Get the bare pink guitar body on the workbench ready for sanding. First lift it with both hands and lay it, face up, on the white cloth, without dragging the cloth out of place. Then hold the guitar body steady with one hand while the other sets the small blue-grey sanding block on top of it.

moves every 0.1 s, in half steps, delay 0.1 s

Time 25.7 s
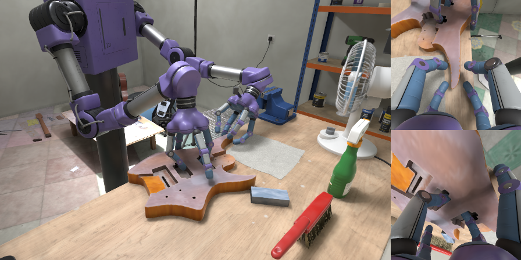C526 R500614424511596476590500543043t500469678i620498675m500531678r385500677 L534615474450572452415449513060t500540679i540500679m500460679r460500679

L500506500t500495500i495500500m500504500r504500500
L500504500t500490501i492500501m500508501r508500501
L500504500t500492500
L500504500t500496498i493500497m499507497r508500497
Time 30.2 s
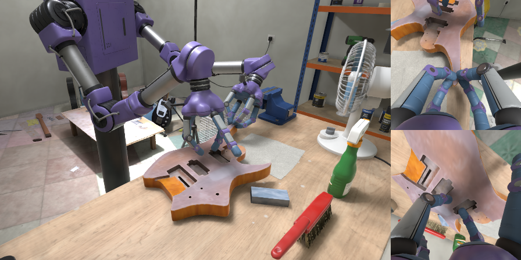C526 R511600424514596477585500552030t500474680i645500658m500524679r356500660 L540604478455572447414449504012t500514670i509500668m505483673r482505673

hold
Rr495500496 Lt500503501i501500500m495509494r510495494
Lt500508504i509500505m495501499r502495499
Rr498500498 Lt500510505i513500506m495497501r497495501
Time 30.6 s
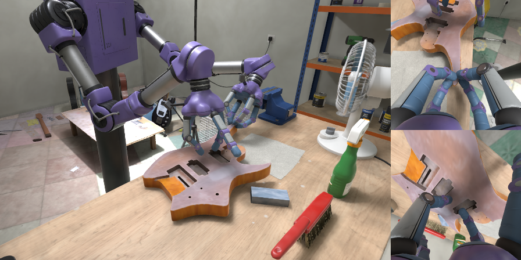C526 R511600424514596477585500552030t500475679i646500658m500524679r356500660 L540604478455572447414449504013t500515670i509500668m505482673r482505673

Lt500501500i501500500m496508495r509496495
Lt500489495i486500492m499517491r517499491
hold
Lt500508507i512500510m500488510r488500510
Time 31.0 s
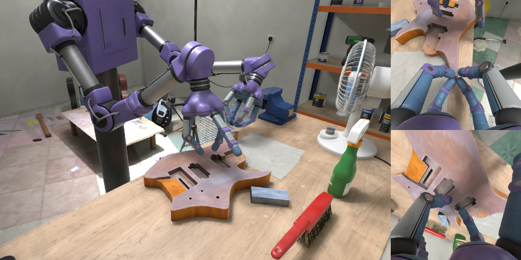C526 R511600424514596477585500552030t500475679i646500658m500524679r354500657 L540604478455572447414449504010t500517672i513500669m500488669r489500669

Lt500509508i512499510m500488510r488499510
Lt500506506i509499508m500491508r492499508
Lt500498501i500500502m500500502r501499502
Lt500495500i496500500m500504500r504500500
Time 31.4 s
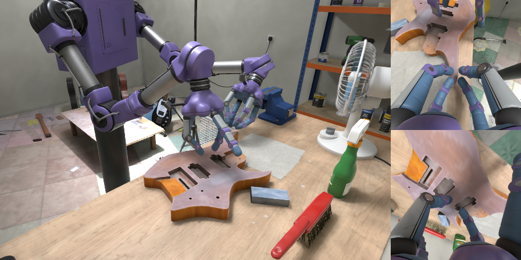C526 R511600424514596477585500552030t500475679i646500658m500524679r354500657 L540604478455572447414449504024t500523679i522500678m500479678r480500679

Lt500495500i495500500m500505500r506500500
Lt500496500i495500500m500505500r505500500
Lt500495500i495500500m500505500r505500500
Lt500495500i495500500m500505500r506500500
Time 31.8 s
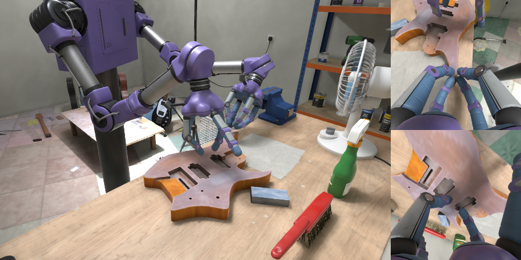C526 R511600424514596477585500552030t500475679i646500658m500524679r354500657 L540604478455572447414449504014t500517679i517500679m500484679r485500679

Lt500495500i495500500m500505500r506500500
Lt500495500i495500500m500506500r506500499
Rt500497500m500504500 Lt500495500i494500500m500507500
Rt500485500m500516500 Lt500494499i493500499m499507499r505500498
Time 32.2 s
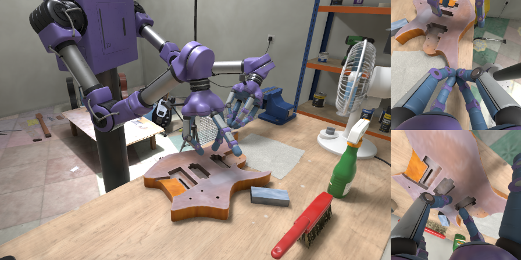C526 R511600424514596477585500552030t500475679i646500658m500525679r354500657 L540604478455572447414449504005t500512680i513500680m501488681r489500681

Rt500479500m500527500 Lt500492495i488500493m499513493r514500493
Rt500468500m500531500 Lt500483490i476500485m500525484r525500485
Rt500466500m500537500 Lt500476484i466500475m500535474r535500475
Rt500465501m500539500 Lr534500475
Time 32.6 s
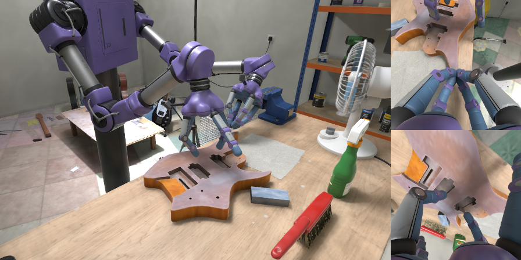C526 R511600424514596477585500552078t500451679i646500658m500549679r354500657 L540604478455572447414449504001t500511680i510500680m500490681r490500681

Rt500463499m500540499 Lm500534475r533501475
Rt500466500m500533500 Lt500478485i468500476m501533475
Rm500521500 Li468501476r532501475
Rt500490500m500513499 Lt500479485i469501476m501532475
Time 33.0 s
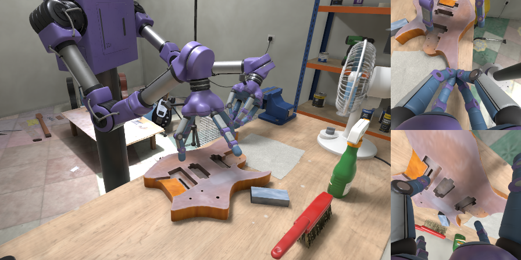C526 R511600424514596477585500552184t500398680i646500658m500602680r354500657 L540604478455572447414449504000t500510679i510501680m501491680r491500680

Rt500494499 Lt500484488i476502482m502525481r525500482
Rt500495499 Lt500490493i485502489m502516489r516500489
R499500498t500501499m500499500 Lt500494496i490502494m502510493r510499494
R493504482504496502500t500503500 L503500500500502497500t500502498i499502497m503501496r501499497
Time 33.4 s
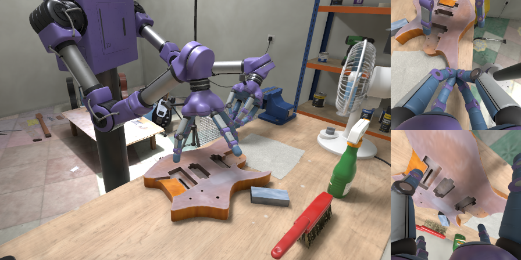C526 R511600424514596477585500552195t500389679i646500658m500610679r354500657 L540604478455572447414449504001t500511678i510501679m501490679r491500679

R485510463508492504500 L504502499502506496500t500515500i518502500m503482499r481499500
R478514445512488505500 L506502498503508495500t500527500i531502500m502473501r471499501
R474516441514488507500 L506502498503506495500t500523500i529500501m500471501r469499501
R476514442512488505500 L506500498502506493500t500517500m499481501
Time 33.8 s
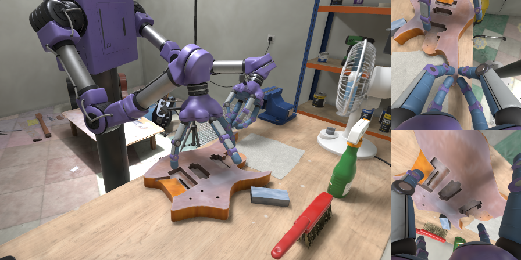C526 R509602418513598483582499557195t500392679i646500657m500608679r354500657 L541604478455574449413451506030t500526678i525503678m504476678r476499679

R478514448511488504500 L504502499502506496500i507499500m498491500r491500500
R483512457510490502500 L504500499502504496500t500503501i502499500
R486508467510494502500 L503500500502504496500i500499500r500501500
R492504481 Li499499500m499500500r501501500
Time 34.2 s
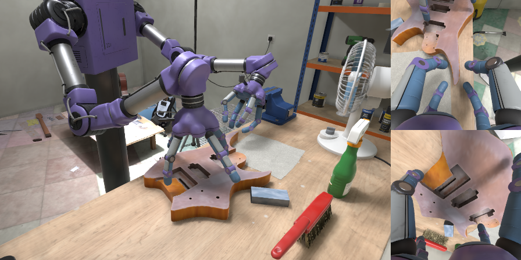C526 R504605407510599492577497563195t500392679i646500657m500608679r354500657 L542604478456576452411455509065t500543679i543502679m502458679r457499679

Li499499500m499501500
L501500502t500499500
Li499499500m499501500
Lt500499500m499501500r501500500
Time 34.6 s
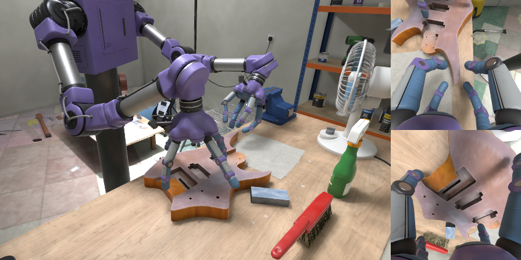C526 R503606405510599495577496564195t500392679i646500657m500608679r354500657 L542604478456577453411455510063t500541679i541500679m500459679r459499679

hold
hold
R498502501
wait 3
R499510498505498503500t500498500m500502500 L499512498502500499500
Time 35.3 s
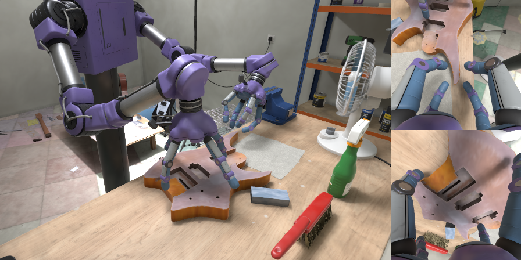C526 R503606405510599495577496564195t500392679i646500657m500608679r354500657 L542604478456577453411455510062t500541679i541500679m500459679r459499679

R499520496509498508500 L497524497503500497500
R501528494510500510500 L496530495505502496500
R502528499509500508500 L496530495505502496500
R500526500508500506500 L497528497505500496500
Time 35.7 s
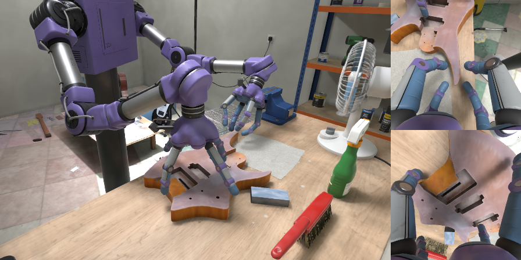C526 R502610404505600500577496564195t500390679i646500657m500610679r354500657 L542609478457578455410457509062t500541679i541500679m500459679r459499679

R502524499507500505500 L497526500505500496500
R502520499 L499520498
R500514500 L499516498t500496500i496500500m500504500r504501500
R497508500 L500510500t500494498i493500497m500508497r508501497
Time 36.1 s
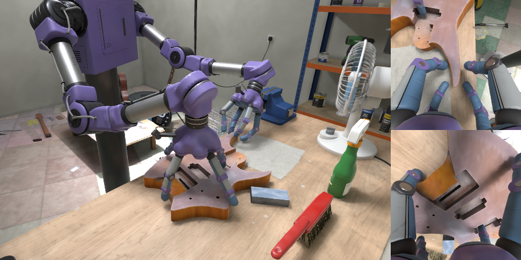C526 R503615404502600505577496564195t500390679i646500657m500610679r354500657 L541614477459580457410458509062t500541679i541500679m500459679r459499679

R500504500t500506500m500495500 L500506500t500496500i496500500m500504500r505500500
R500502500 L500504500t500496501i497500501m500504501r504500501
Rt500510500m500490500 Lt500492501i492500501m500507501r508500501
Rt500510500m500501500 L500504500t500495500r503500500
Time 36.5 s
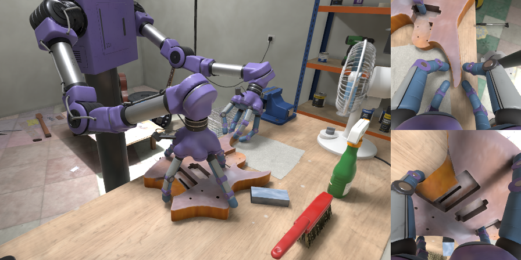C526 R503616405502600505577496564191t500395679i646500657m500606679r354500657 L541616477459581457409458509051t500535679i536500678m500464679r465500679

Rt500505500m501499500 Lt500495498i492500497m500508497r508500497
Rt500504502i497500503m501485504r503500503 L500504500502500499500t500491495i485500493m500514493r515500493
Rt500512504i494500505m501468506r507500506 L500504500t500484491i476501487m500522487r524500487
Rt500521504i492500506m501459505 Lt500483490i476502486m500521487r522500487
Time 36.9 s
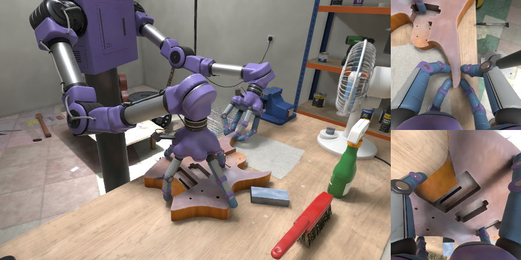C526 R502616404502600505577496564187t500399679i645500658m500606679r354500657 L541616477459581457409459508033t500528678i528499677m500476676r475500676

Rt500523504i492500506r508500506 L500500500t500484491i482506489m498516490r517498489
Rt500525503i492500506r508499506 Li487509493m496515492r515496491
Ri492500505m500463503 Li488511494m495515492
Ri492500505r508499506 Li488512494
